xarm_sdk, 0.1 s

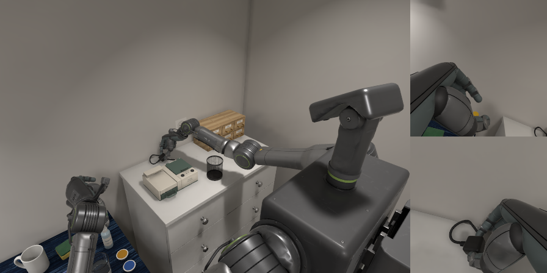R 929 -35 39, 3 42 -90, 100 -7 0, 17, tips 18 32 147, 18 80 149, 8 54 75, -12 51 67, -26 50 61. L 684 373 223, 58 -64 -50, -81 -53 -26, 16, tips 18 -32 148, 18 -79 149, 7 -52 89, -12 -48 78, -26 -46 71. Camera -83 527 791, 66 -56 -49, -65 -76 -1
right.set_servo_cartesian([929.4, -34.8, 38.9, -179.7, -25.2, 85.7])
right.set_gripper_position(125)
right.move_thumb(17.6, 32.1, 147.4)
right.move_index(18.0, 79.7, 148.8)
right.move_middle(7.6, 53.8, 74.7)
right.move_ring(-12.2, 51.0, 67.1)
right.move_little(-25.9, 49.6, 60.5)
left.set_servo_cartesian([684.5, 372.6, 223.3, -153.0, -55.5, -79.6])
left.set_gripper_position(118)
left.move_thumb(17.7, -31.9, 148.1)
left.move_index(18.3, -79.1, 149.2)
left.move_middle(7.2, -51.9, 88.7)
left.move_ring(-11.7, -47.8, 78.3)
left.move_little(-25.7, -46.3, 70.9)

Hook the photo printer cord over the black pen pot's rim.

right.set_servo_cartesian([927.6, -36.1, 61.5, -179.6, -26.6, 85.6])
right.set_gripper_position(13)
right.move_thumb(20.0, 57.5, 139.5)
right.move_index(21.8, 54.8, 140.9)
right.move_middle(7.6, 53.0, 75.2)
right.move_ring(-12.5, 51.4, 66.9)
right.move_little(-25.4, 49.6, 60.4)
left.set_servo_cartesian([694.9, 302.4, 222.9, -159.8, -54.3, -84.1])
left.move_thumb(17.5, -31.6, 148.3)
left.move_index(18.1, -79.5, 149.2)
left.move_middle(7.1, -51.4, 88.0)
left.move_ring(-11.8, -47.4, 78.2)
left.move_little(-25.4, -46.4, 70.8)
